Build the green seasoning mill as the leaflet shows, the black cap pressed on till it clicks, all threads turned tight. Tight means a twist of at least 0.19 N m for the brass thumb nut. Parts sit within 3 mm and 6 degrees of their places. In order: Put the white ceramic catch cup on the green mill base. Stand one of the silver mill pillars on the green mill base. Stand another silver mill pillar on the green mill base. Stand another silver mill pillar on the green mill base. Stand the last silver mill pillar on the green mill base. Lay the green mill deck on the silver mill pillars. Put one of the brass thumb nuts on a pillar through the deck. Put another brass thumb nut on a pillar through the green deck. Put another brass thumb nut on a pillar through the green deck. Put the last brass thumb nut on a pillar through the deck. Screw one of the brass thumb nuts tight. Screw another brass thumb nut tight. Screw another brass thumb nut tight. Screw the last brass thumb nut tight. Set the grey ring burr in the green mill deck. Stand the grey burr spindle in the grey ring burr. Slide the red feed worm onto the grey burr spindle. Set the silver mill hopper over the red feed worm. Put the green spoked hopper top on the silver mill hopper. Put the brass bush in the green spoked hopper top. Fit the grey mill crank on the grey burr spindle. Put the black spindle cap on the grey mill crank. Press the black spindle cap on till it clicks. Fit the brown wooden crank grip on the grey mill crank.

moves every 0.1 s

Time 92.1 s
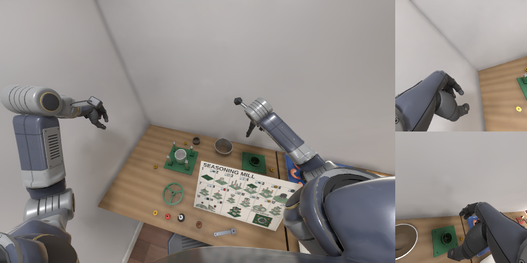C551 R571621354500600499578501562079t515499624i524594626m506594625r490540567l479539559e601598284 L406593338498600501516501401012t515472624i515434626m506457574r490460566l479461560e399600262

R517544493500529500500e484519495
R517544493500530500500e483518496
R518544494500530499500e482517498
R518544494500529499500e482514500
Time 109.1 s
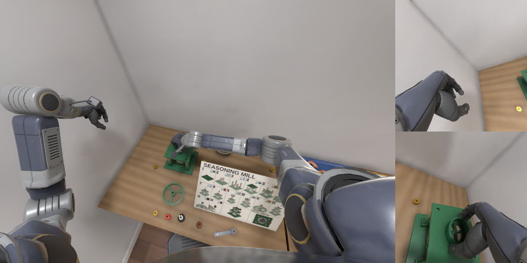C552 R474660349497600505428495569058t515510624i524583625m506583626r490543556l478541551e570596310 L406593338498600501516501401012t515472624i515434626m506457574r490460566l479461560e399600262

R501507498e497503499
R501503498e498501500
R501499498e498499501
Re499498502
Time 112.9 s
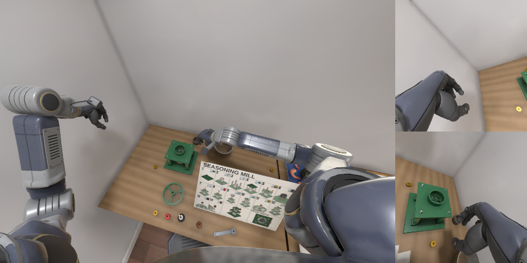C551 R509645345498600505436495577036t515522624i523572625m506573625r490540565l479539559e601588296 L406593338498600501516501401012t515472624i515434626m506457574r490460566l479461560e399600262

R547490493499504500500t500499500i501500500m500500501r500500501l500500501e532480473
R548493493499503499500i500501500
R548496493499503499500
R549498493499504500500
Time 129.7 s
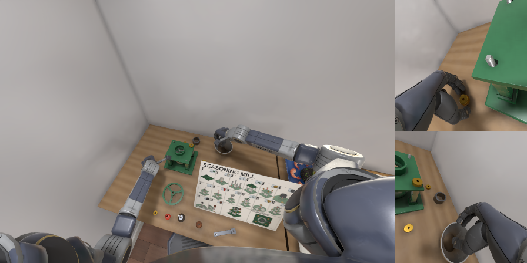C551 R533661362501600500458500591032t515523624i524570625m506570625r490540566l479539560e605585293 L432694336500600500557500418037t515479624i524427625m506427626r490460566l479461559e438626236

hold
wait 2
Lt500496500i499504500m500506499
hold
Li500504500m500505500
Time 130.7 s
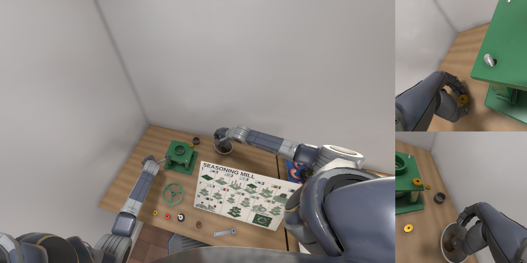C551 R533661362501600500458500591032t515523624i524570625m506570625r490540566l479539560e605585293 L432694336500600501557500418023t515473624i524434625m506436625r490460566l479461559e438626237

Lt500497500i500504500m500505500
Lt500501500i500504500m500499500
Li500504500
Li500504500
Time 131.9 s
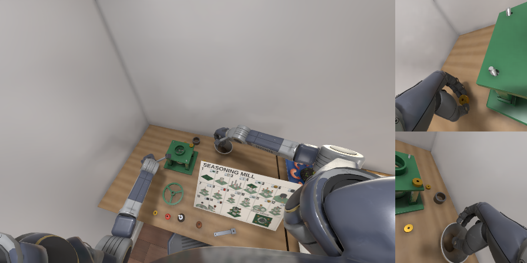C551 R533661362501600500458500591032t515523624i524570625m506570625r490540566l479539560e605585293 L433690336500600500556500417019t515472624i523439625m507437625r490460562l479460556e438626236

L509457508500505500500r500500497l500500498
L512454511500506500500t501488497i499507498m499507498l500500498e484497514
L514453512500507500500t502486496m500507497r500499497l500499498e479495520
L515457514500508500500l500499498e479493525
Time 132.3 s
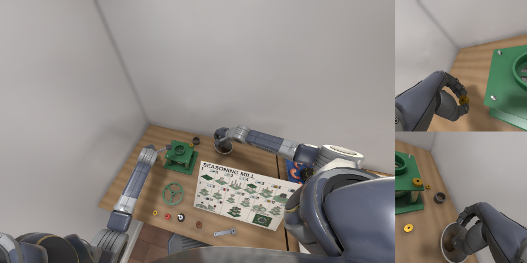C551 R533661362501600500458500591032t515523624i524570625m506570625r490540566l479539560e605585293 L437671341500600501549501413018t515472625i523440626m506438625r491460559l479460553e433625240

L519464517500508499500m500507497e481490530
L523475521500507499500t501486496r499499499l500499499
L528486526500507500500
L531494529500507500500
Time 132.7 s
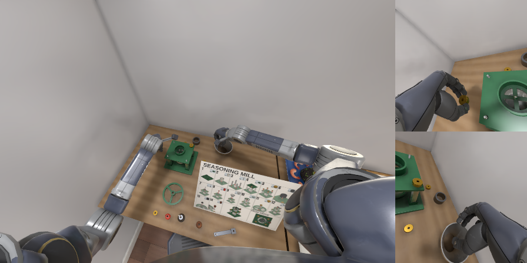C551 R533661362501600500458500591032t515523624i524570625m506570625r490540566l479539560e605585293 L446658349500600500539500408018t515472624i523440625m506438625r490459557l478459551e426620255

L532498530500507500500r500499499
L529501526500506499500
L523505520501505499500
L515507513501503500500
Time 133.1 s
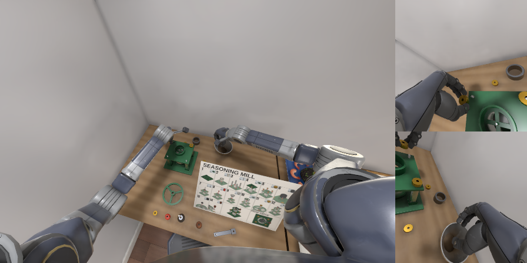C552 R533661361501600500458500591032t515523624i524570625m506570625r490540566l479539560e605585292 L460659363500600500529500404018t515472624i523440625m506438625r490458556l478459551e427614269

L507506506501502500500
L502504501
hold
hold
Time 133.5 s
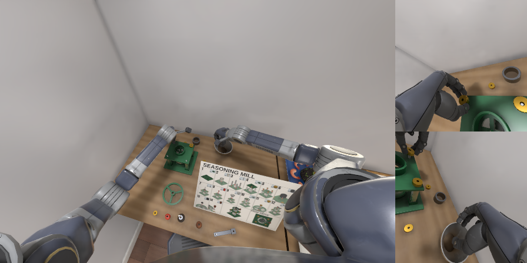C552 R533661361501600500458500591032t515523624i524570625m506570625r490540566l479539560e605585293 L462661365500600500527500404018t515472624i523440625m506438625r490458556l478459551e428614271

hold
L500500499
hold
L500503499
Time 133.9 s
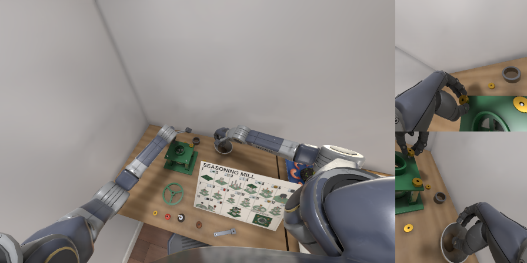C552 R533661361501600500458500591032t515523624i524570625m506570625r490540566l479539560e605585293 L463661365500600501527500404018t515472624i523440625m506438625r490458556l478459551e429614271

L500506499
L500506499
L500504499
hold
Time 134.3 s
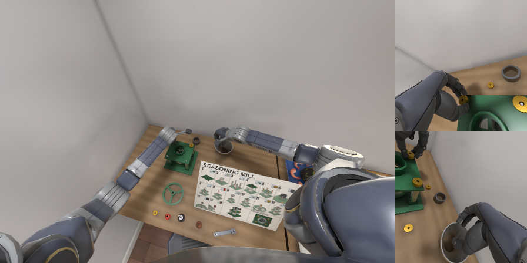C552 R533661361501600500458500591032t515523624i524570625m506570625r490540566l479539560e605585293 L463664365500600500527500404017t515472624i523441625m506438625r490458556l478459551e429614271

L499500498
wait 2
Lt500489497i499505498m500505498r500499500
Lt500496499i500502499m500502499
Lt500501500i500499500m500499500r500501500
R499498498 L500500499t500502500i500498500m500498500r500501500
R500494495 L500499499t500503500i500497500m500497500
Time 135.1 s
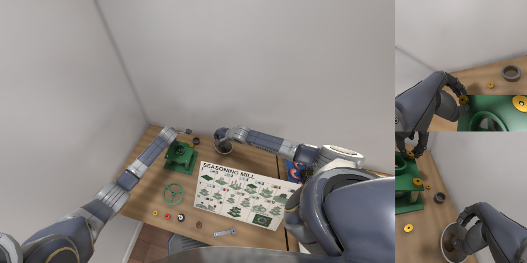C552 R533661361501600500458500591032t515523624i524570625m506570625r490540566l479539560e605585293 L463664365500600501527500404020t515473624i524439625m506437625r490458556l478459551e429614271

R501489492 L499496499t500504500i500496500m500496500
R502481485e510489495 L499488499t500505500i500492500m500494500r500500503l500501501
R503473479 L499481499t501502500i500493500r500501504l500502505
R504466473 L499474498r500501508l500501504e495494507
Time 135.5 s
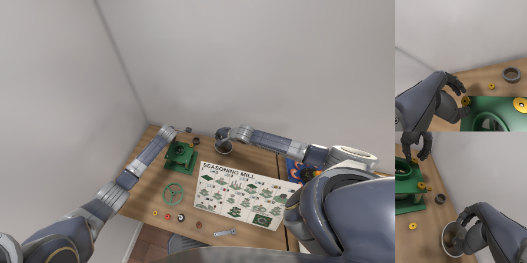C552 R534654357501600500458500591032t515523624i524570625m506570625r490540566l479539560e609582289 L463661365500600500527500404030t514478624i523433625m506432625r490459558l478459552e429614271

R505462470 L499468498t500499500r500501506l500501503e494492509
R505460469 L499462499t500499500l500500502
R504460469 L499460499r500500502
R504460469e515475485 L499459499r500500502l501500502
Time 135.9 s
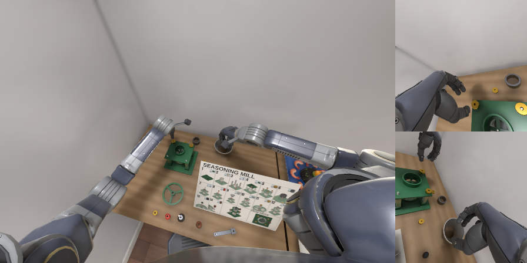C551 R537636343500600501458499591032t515523624i524570625m506570625r490540566l479539560e617574281 L463644365500600501527501404032t515477624i524430625m506430625r490460565l478460556e426610275

R505460469 L499460499
R505459469 L499464499l500500502
R504460469 L500470499l500500502
R504465472e509473483 L500479499
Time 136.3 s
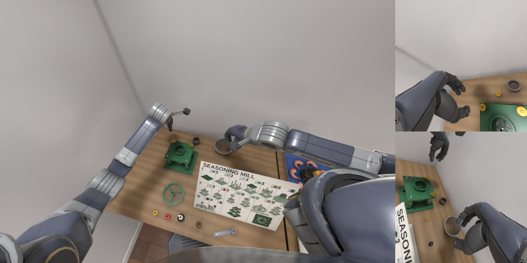C551 R539618330501600501458500591032t515523624i524570625m506570625r490540566l479539560e622563273 L463628365500600501527501404032t515477624i524430625m506430625r490460566l478460559e425606280

R503470477 L499487499
R502478483 L499494499
R501487489
R500494495
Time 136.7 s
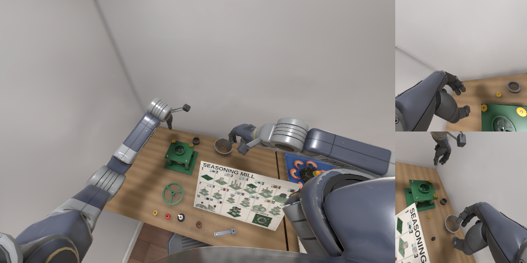C551 R541608323501600500458500591032t515523624i524570625m506570625r490540566l479539560e625555267 L463625365500600500527500404032t515477624i524430625m506430625r490460566l478461559e425605282

R499498498
hold
hold
L499499498 B501501500
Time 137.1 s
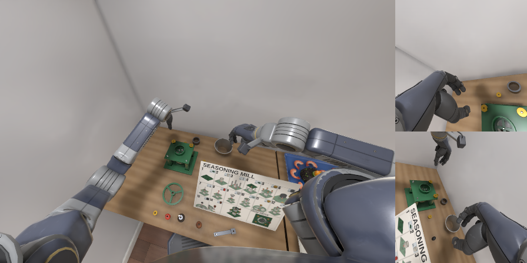C551 R541608322501600500458500591032t515523624i524570625m506570625r490540566l479539560e625555267 L463625365500600500527500404032t515477624i524430625m506430625r490460566l478461559e425605281

B500504493
B497509481
B494515467
B492521454
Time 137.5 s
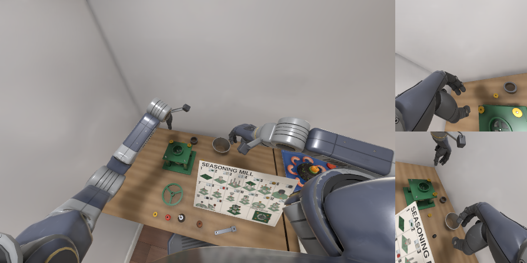C552 R541608322500600500458500591032t515523624i524570625m506570625r490540566l479539560e624555266 L462625365500600500527500404032t515477624i524430625m506430625r490460566l478461559e425605280

B491527443
B489531436
B489533431
B489533427
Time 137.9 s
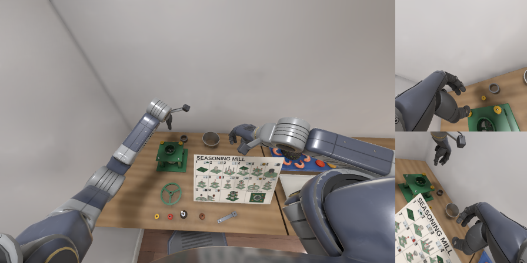C551 R541608322501600500458500591032t515523624i524570625m506570625r490540566l479539560e624555268 L462625365500600501527500404032t515477624i524430625m506430625r490460566l478461559e425605282

B489534427
B489533430
B490530436
B492525444
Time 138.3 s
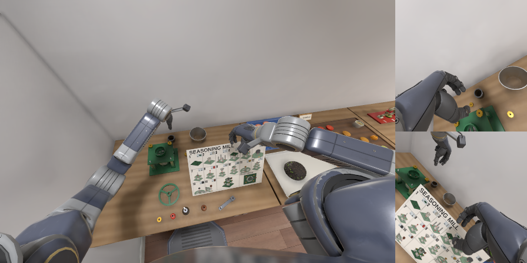C551 R541608323501600500458500591032t515523624i524570625m506570625r490540566l479539560e625555267 L463625366500600500527500404032t515477624i524430625m506430625r490460566l478461559e425605282

B493521455
B495515467
B497509480
hold
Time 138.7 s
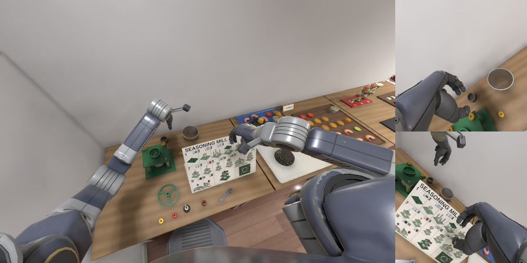C551 R541608323501600500458500591032t515523624i524570625m506570625r490540566l479539560e625555268 L463625366500600501527500404032t515477624i524430625m506430625r490460566l478461559e426605282

hold
hold
hold
hold
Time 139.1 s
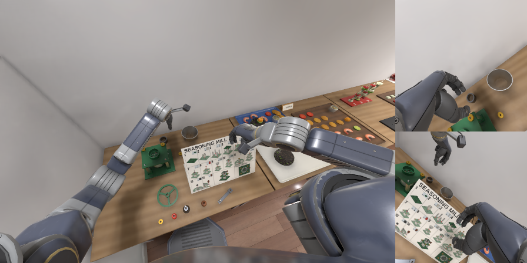C552 R541608322500600500458500591032t515523624i524570625m506570625r490540566l479539560e624555267 L462625365500600500527500404032t515477624i524430625m506430625r490460566l478461559e425605281

hold
hold
hold
hold
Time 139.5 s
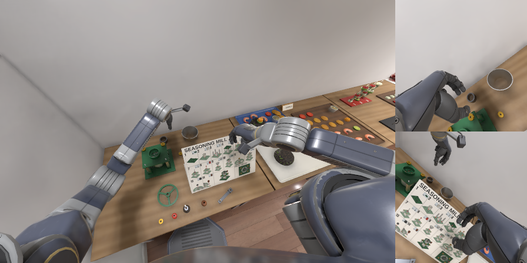C551 R541608322501600500458500591032t515523624i524570625m506570625r490540566l479539560e625555267 L463625365500600500527500404032t515477624i524430625m506430625r490460566l478461559e425605282

hold
L499500498
R499504498e500505501 L499504498e500504500
R499511498e500512501 L499511498e500511501
